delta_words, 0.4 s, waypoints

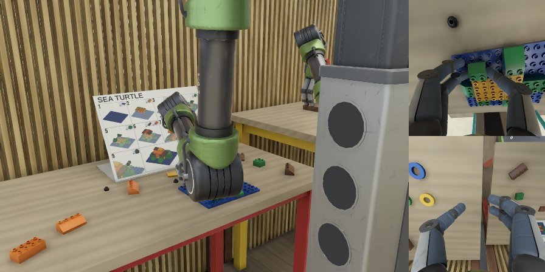R 400 217 1224, 0 100 -1, -76 0 -65, 41, tips 0 -30 145, 12 29 147, -12 29 147. L -31 409 959, -5 100 -3, 94 5 34, 31, tips 0 24 144, 12 -30 147, -12 -19 147. Base. Camera 438, 0 27 96, 100 1 0

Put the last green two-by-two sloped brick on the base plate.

R right 0 open 1t500500500i500500500m500500500 L right 0 close 1t500500500i500499500m500500500 B500500500
